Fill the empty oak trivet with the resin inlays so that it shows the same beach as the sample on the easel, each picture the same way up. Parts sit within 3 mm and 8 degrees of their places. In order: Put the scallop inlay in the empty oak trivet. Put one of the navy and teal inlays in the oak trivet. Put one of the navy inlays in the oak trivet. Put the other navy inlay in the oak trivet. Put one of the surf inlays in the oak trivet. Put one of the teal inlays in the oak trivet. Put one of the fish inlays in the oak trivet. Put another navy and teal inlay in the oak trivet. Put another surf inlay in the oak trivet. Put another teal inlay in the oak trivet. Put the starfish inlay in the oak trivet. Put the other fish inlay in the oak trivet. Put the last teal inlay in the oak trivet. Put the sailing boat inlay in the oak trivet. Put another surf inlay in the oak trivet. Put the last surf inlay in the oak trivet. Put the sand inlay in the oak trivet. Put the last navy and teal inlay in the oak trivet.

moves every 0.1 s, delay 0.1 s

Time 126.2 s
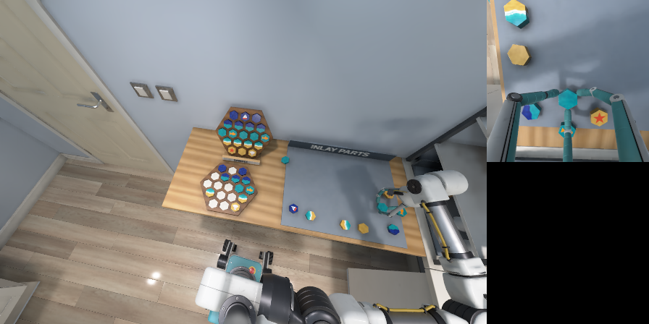C561 R659706307500600500561500579043t500473699i524514700m475514699e645646216

R428475510500494500500e499489511
R420482511500494500500e498486515
R418486511500494500500
R416490511500494501500
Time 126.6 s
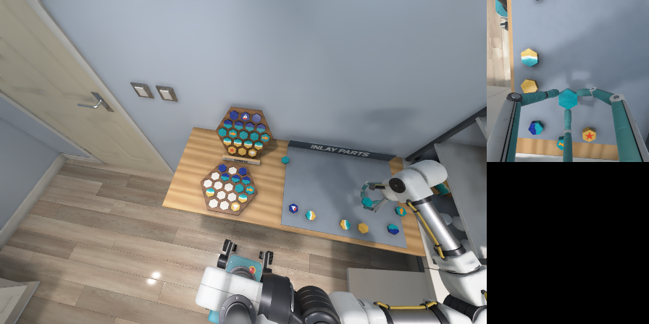C561 R633698311501600500555499583043t500473699i524514700m475514699e645641221

R416492512500494501500
R416493511500494501500
R416495511500494501500e492481538
R416496511500493501500e489477541
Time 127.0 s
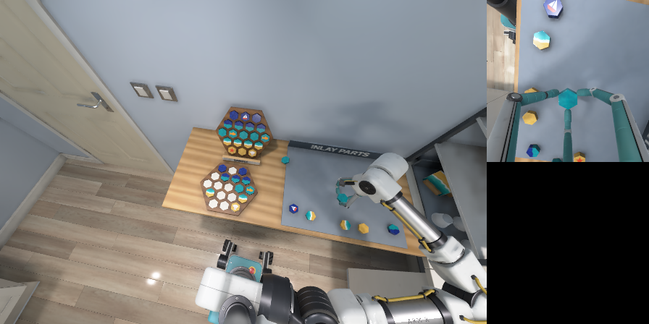C561 R605695314501600500549499587043t500473699i524514700m475514699e643635232

R417498512500493501500
R417498512500494501500
R416499511500494501500
R416500511500494501500e474480554
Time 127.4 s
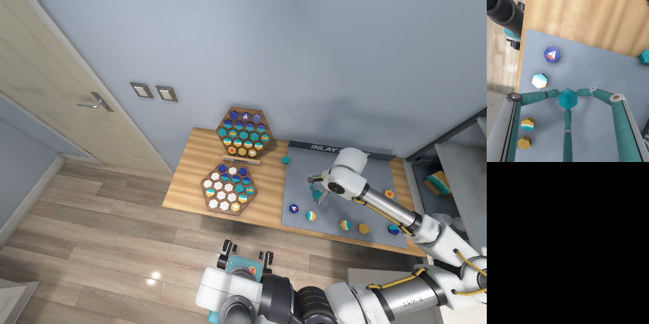C561 R581695318501600500543499590043t500473699i524514700m475514699e639628245

R416500511500494502500e468479555
R417500511500494501500e463479555
R417501511500494501500e458483556
R417502511500493501500e453487556
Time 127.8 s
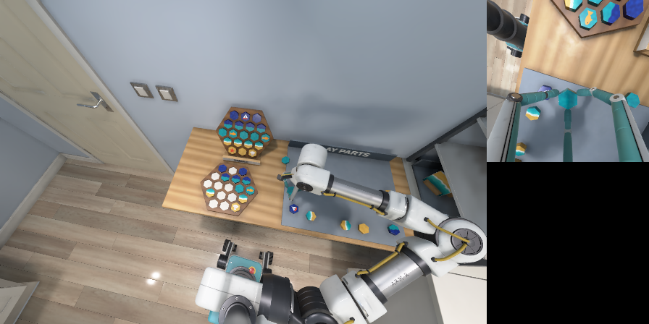C561 R549695322501600500536500593043t500473699i524514700m475514699e623618270

R416502512500493501500e449489554
R416502511501494501500e446491550
R416503511501494501500e441494548
R417504511501494501500e438497544
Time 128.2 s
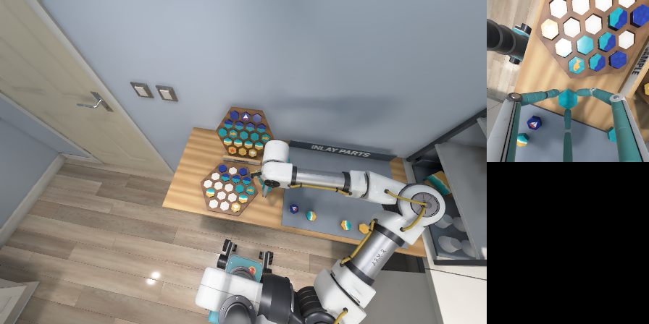C561 R525696325500600500530500595043t500473699i524514700m475514699e609615284

R418504511500494501500e436500540
R418505511500494501500e434501535
R425505510501494501500
R438504508501495501500
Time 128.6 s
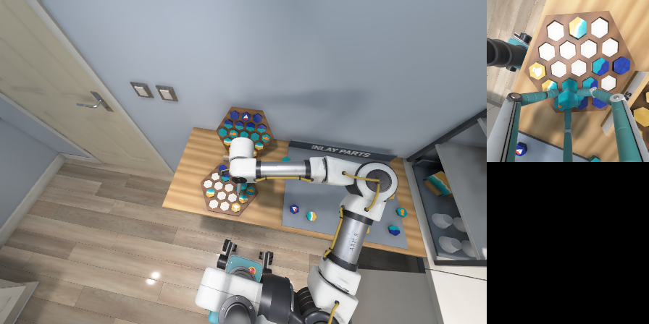C561 R495698329500600499522501598043t500473699i524514700m475514699e581614301

R458504505
R478504502
R492504500
R499504499
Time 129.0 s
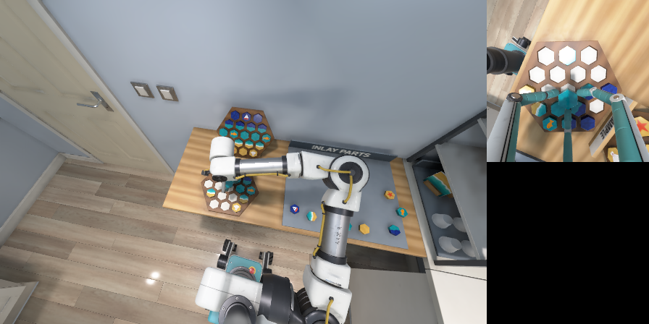C561 R485700331500600500519500598043t500473699i524514700m475514699e573615304

R500504499
hold
hold
R498500499
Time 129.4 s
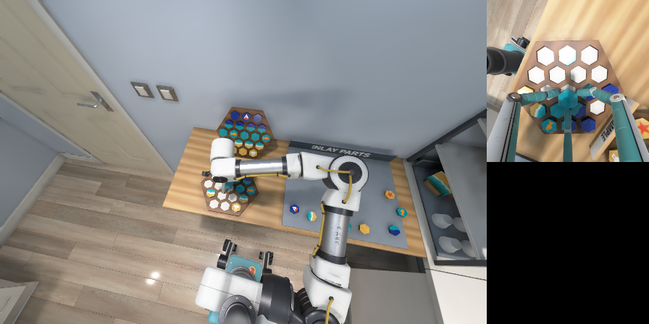C561 R485701331499600500519500598043t500473699i524514700m475514699e573616304

R498500499500499500500
hold
Ri497497499
hold
hold
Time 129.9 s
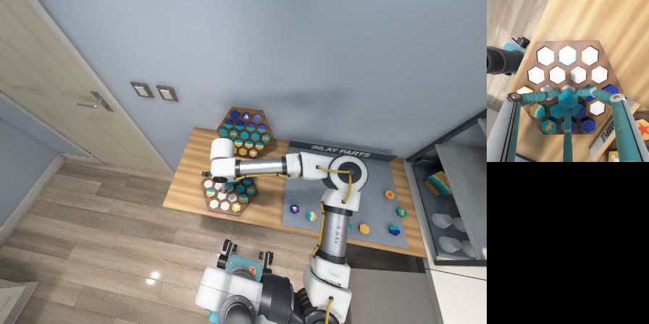C561 R485702331499600500519500598043t500473699i524514700m475514699e572616305

R499511500500502500500
R500521500500504500500
R500524500
R499518500
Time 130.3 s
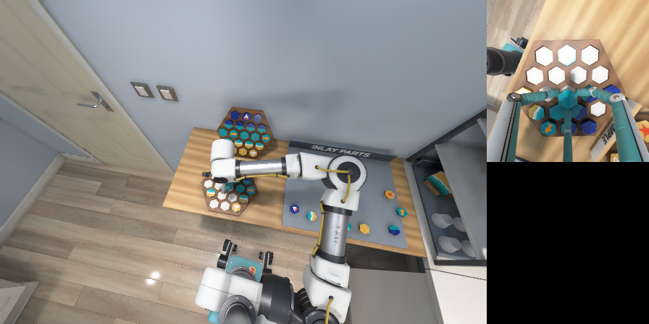C561 R485706331499600500521500598043t500472699i524513700m475514699e572619306

R499511499
R498506499500500500500t500502500i497499499
R499503499t500501500i499500500m501499500
Rt500499500i501500500m499500500
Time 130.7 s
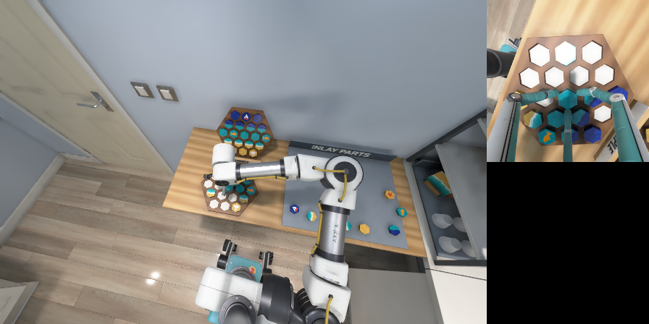C561 R485710331499600500522500598043t500472699i524513700m475514699e572620306

Rt500499500i501500500m499501500
Rt500498500i502501500m498501500
Rt500498500i502501500m498501500
hold
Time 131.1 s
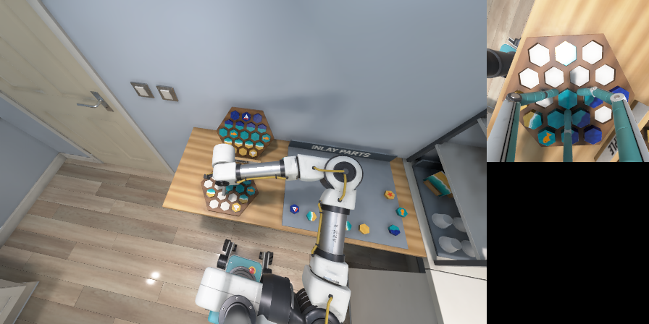C561 R485710331499600500522501598048t500470699i526514700m473515699e572620306

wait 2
R499494500
R501488499
R511478499500498500500i501501500
R525471498500494500500t500499500e526487487
